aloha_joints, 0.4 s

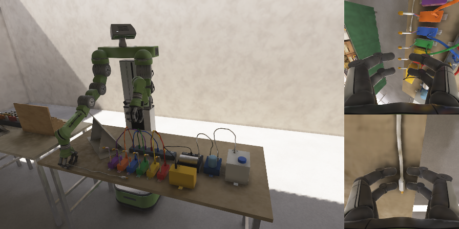R joints -6 36 22 14 21 -87 32, 621 -160 2, 0 -7 -100, 100 1 0, 19, tips 18 -17 131, 18 18 131, -18 18 130, -18 -18 131. L joints 20 -29 77 91 59 -138 39, 490 317 333, 52 7 -85, -85 -2 -52, 26, tips 18 21 131, 18 -21 131, -18 -21 131, -18 21 131. Torso joints 787. Base. Camera 1435 918 827, -87 -32 -38, -34 94 -3
[0.348, -0.504, 1.342, 1.595, 1.034, -2.412, 0.674, 0.21, 0.018, 0.021, 0.131, 0.018, -0.021, 0.131, -0.018, -0.021, 0.131, -0.018, 0.021, 0.131, -0.101, 0.631, 0.390, 0.247, 0.370, -1.518, 0.559, 0.15, 0.018, -0.017, 0.131, 0.018, 0.018, 0.131, -0.018, 0.018, 0.130, -0.018, -0.018, 0.131, 0.787, 0.000, 0.000, 0.000]

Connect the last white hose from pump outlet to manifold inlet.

[0.347, -0.501, 1.341, 1.592, 1.033, -2.412, 0.674, 0.21, 0.018, 0.021, 0.131, 0.018, -0.021, 0.131, -0.018, -0.021, 0.131, -0.018, 0.021, 0.131, -0.101, 0.654, 0.349, 0.245, 0.359, -1.489, 0.549, 0.06, 0.018, -0.012, 0.130, 0.018, 0.010, 0.130, -0.018, 0.013, 0.131, -0.018, -0.011, 0.131, 0.787, 0.000, 0.000, 0.000]
